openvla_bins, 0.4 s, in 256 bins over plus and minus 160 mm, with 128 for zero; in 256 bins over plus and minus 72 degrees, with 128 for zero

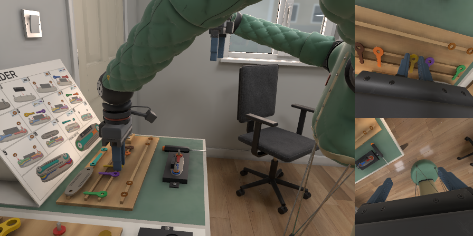R 139 -217 893, -4 95 32, 34 -29 89, 110. L -156 121 687, -4 95 32, -8 32 -95, 21. Base. Camera 1190, 4 -95 -32

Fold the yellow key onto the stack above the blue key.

128 128 128 128 128 128 255 136 113 122 128 138 131 0 128 128 128
